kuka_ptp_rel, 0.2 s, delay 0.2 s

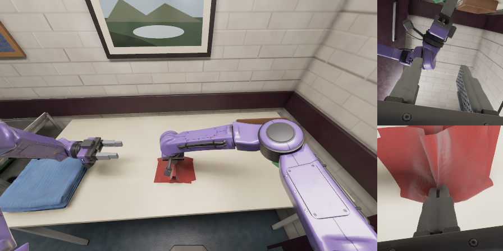R joints 101 2 65 85 -71 -75 103, 507 70 101, 26 1 -97, -4 100 0, 2. L joints 132 33 -16 92 -164 119 -9, 470 295 240, 7 -99 -9, 100 7 0, 50. Torso joints 750. Base. Head 0 43. Camera 133 0 691, 73 0 -68, 0 -100 0

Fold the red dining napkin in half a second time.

R: PTP_REL {A1 2.81, A2 1.06, A3 0.93, A4 1.05, A5 3.09, A6 -1.59, A7 -0.49}
R: GRIP(0.0)
